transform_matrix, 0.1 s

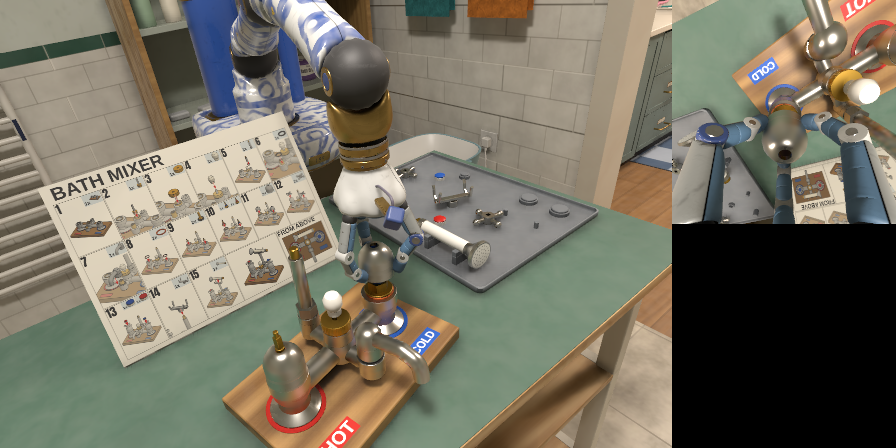R 679 -148 136, 3 -1 -100, -76 -65 -2, 42, tips 0 -28 146, 26 15 146, -25 15 146. Base. Camera 1071 -425 498, -74 42 -52, 56 82 -13
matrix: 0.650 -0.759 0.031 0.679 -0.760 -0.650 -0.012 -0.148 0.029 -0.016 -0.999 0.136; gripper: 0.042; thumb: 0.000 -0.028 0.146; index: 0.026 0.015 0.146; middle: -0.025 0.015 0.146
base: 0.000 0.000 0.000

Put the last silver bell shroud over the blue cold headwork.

matrix: 0.650 -0.760 0.031 0.679 -0.760 -0.650 -0.012 -0.149 0.029 -0.016 -0.999 0.130; gripper: 0.027; thumb: 0.000 -0.011 0.139; index: 0.005 0.002 0.137; middle: -0.006 0.002 0.137
